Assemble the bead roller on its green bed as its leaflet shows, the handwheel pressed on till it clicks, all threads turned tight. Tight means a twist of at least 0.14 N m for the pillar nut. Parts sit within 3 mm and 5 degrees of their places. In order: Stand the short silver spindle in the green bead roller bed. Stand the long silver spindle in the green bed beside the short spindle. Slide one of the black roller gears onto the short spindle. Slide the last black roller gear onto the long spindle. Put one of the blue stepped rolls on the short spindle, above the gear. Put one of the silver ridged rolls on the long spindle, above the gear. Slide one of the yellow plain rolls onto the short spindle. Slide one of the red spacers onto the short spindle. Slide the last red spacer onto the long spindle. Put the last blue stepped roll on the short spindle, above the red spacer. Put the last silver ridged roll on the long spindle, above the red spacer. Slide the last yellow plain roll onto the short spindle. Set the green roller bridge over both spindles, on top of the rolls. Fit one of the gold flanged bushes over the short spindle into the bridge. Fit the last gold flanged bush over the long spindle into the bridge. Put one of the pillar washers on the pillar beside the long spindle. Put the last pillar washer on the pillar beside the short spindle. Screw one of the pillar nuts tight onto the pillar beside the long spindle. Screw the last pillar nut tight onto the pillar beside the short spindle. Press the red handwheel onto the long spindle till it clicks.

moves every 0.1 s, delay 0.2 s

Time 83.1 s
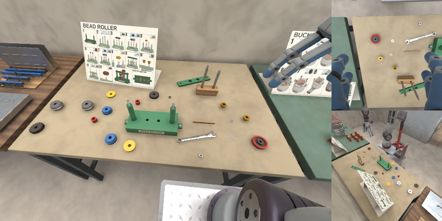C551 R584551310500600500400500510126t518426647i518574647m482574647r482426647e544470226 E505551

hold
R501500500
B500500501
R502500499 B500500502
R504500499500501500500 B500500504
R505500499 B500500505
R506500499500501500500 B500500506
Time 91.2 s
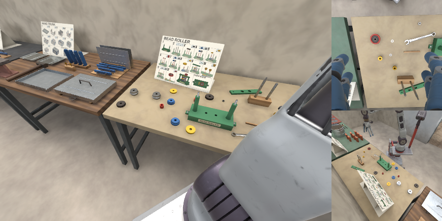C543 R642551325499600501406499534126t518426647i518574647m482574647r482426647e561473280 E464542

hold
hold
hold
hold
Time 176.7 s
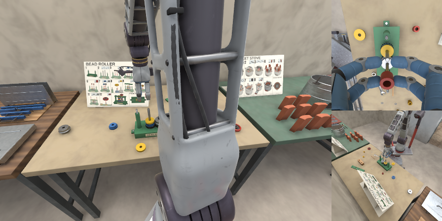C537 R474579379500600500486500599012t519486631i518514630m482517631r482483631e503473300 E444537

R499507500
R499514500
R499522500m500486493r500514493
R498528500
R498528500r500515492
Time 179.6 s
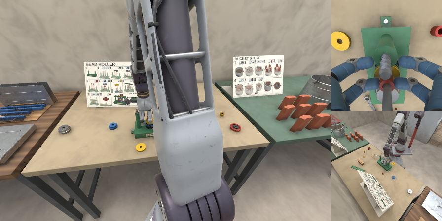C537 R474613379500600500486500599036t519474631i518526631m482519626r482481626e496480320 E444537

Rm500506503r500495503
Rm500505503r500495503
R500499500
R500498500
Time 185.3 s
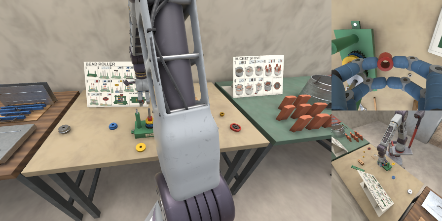C537 R474596399500600501486499599018t518481631i518516631m482508628r482491628e499480321 E444537

R542477472i500497499
R539485475i500497498
R530494481m500501500r500499500
R519501488i500496498
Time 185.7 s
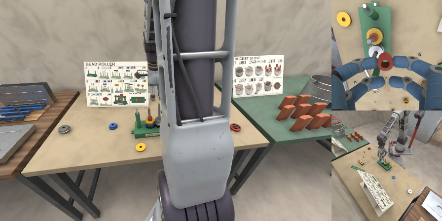C537 R492585387499600501486499599019t518481631i518516632m482511630r482488630e507474305 E444537

R509503494t500503498i500494497m500499499r500501499
R504502498500500499500t500505498i500492496m500496498r500504498
Rt500506498i500491496m500495498r500505498
Rt501507497i500490495m500495498r500505498
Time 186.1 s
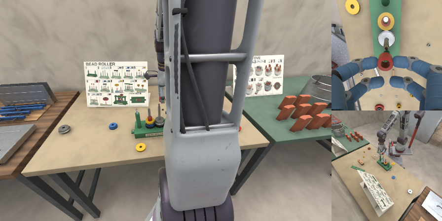C537 R499585383500600500486500599019t518481631i518516631m482511629r482488629e509473302 E444537

Ri499491496m500497499
R496501500t500504498i499493497m500501500r500499500
R491503501t500503498i499494497m500503501r500497501
R489507501t500503499i499495498
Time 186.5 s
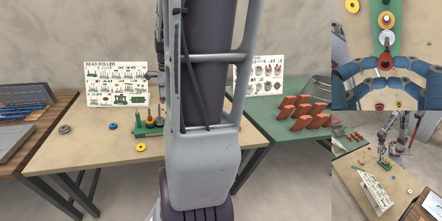C537 R499585383500600500486500599018t519481631i518516631m482507628r482493628e508473302 E444537

R492511501t500502499i499496499m500503502r500497502
R496514500
R499517500i499497498m500502501r500498501
R500522500i499497498
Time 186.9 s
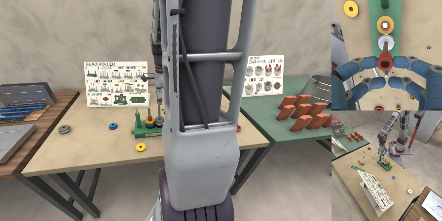C537 R495588383500600500486500599019t519481631i518516632m482510629r482489629e507474305 E444537

R501528500t500502499i499497498m500502500
R501533500i499496498m500501500
R500536501t500504498i499494497m500498499r500502499
R500533500t500505497i499492496m500496498r500504498
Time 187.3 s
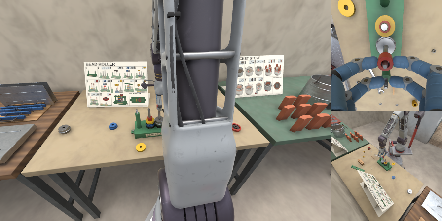C537 R495599383500600500486500599019t519480631i518516631m482512630r482488630e506476312 E444537

R500524500t500506497i499491496m500495498r500505498
R500514500i499491496
Rt500505498i499492496r500501499
Ri499493497m500501500r500499500
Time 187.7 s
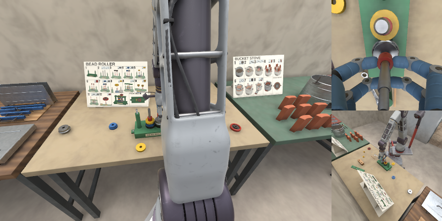C537 R495611383500600500486500599018t519481631i518515631m482508628r482492628e505479320 E444537

Rt500504499i499495498m500502501r500498501
Rt500503498i499496498m500503501r500497501
Rt500502499i500498499m500501500r500499500
Rt500500499i500499500m500499500r500501500
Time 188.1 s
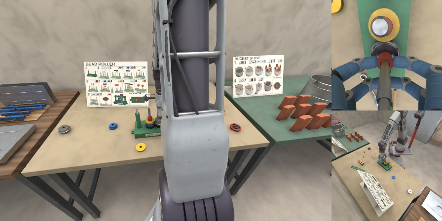C537 R495612383500600500486500599019t519481631i518516631m482509628r482491628e505479320 E444537

Rt500499500i500500499m500499499r500501499
hold
Rt500499500i500501500m500501500r500499500
Rt500499500i500501500m500502500r500498500
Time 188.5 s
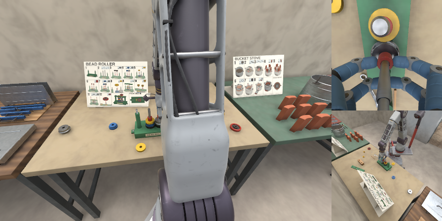C537 R495612383500600500486500599021t519479631i518517631m482509628r482491628e505479320 E444537

Rt500495500i500505500m500506501r500494501
Rt500493500i500508500m500513502r500487502
Rt500492499i500510499m500516502r500484502
Rt500492501i500511500m500517502r500484502
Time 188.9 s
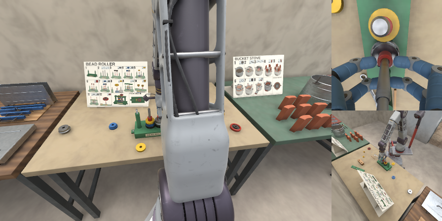C537 R495611383500600500486500599029t519475631i518521631m482514629r482486629e505479320 E444537

Rm500512501r500488501
Rt500497500
Rt500500499m500504500
R500499500r500498500
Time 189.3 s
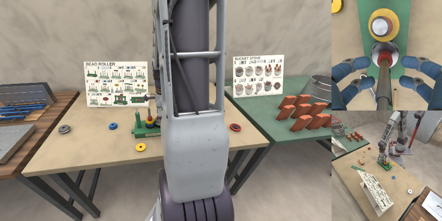C537 R495611383500600500486500599047t519467632i518531631m482530631r482470630e505479320 E444537

R500496500
R500491500
R499480500
R497468499
